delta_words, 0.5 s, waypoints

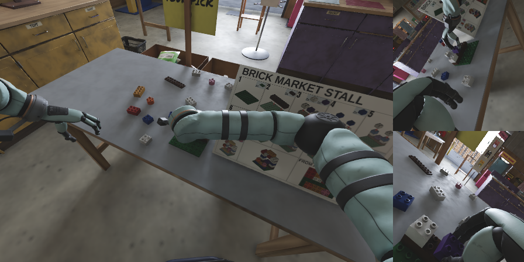R 0 440 387, -9 97 21, 46 -15 88, 26, tips 12 19 104, 18 57 105, 4 58 105. L -327 380 298, 0 100 0, -87 0 -49, 51, tips 13 -7 104, 18 -71 105, 3 -71 105. Base. Camera 1271, 1 77 64, 100 -2 0

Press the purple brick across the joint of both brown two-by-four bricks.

R left 3 down 2 away 6 tipnear 9 ccw 1 tipright 3 close 15t503526491i499483495m500491497 L down 1 away 1 tipaway 0 close 1t500500500i500500500m500501500 B500500500
